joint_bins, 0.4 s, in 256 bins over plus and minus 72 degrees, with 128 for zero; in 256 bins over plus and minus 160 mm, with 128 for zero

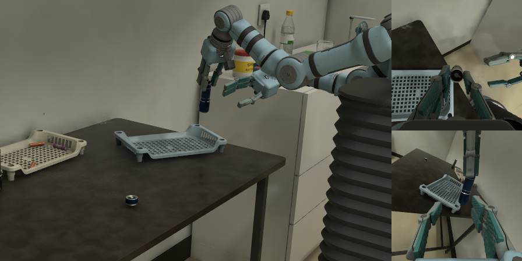R joints 38 -1 57 72 -70 74, 567 3 858, 36 90 -25, 87 -22 44, 60. L joints 57 -4 66 16 -98 -21, 608 105 914, 40 -33 -86, -51 -85 9, 27. Torso joints 268. Camera -329 1736 1314, 49 -82 -28, -85 -52 6

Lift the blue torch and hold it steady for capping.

123 120 132 132 146 142 127 128 128 128 128 128 128 40 128
